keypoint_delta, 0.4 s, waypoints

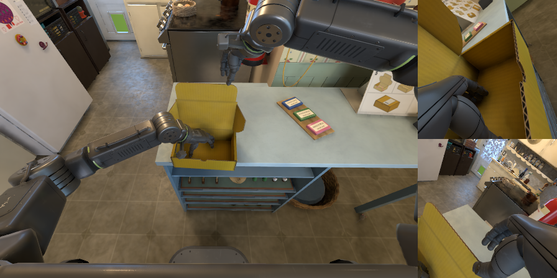R 49 259 410, -13 99 2, -22 -5 97, 28, tips 13 19 105, 17 60 105, 3 60 105, -10 60 102, -23 62 92. L -28 530 348, 1 100 1, -88 2 -48, 79, tips 13 6 104, 18 -84 105, 3 -85 105, -10 -86 102, -23 -84 88. Base. Head 0 52. Camera 1344, 0 80 60, 100 0 0

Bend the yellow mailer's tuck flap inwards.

R500536503497498504501500485t500506500i500494500m500494500r500494500l500494500 L499508502493498495501501500t500501500i500500500m498497501r500500500l500500500 B500500500
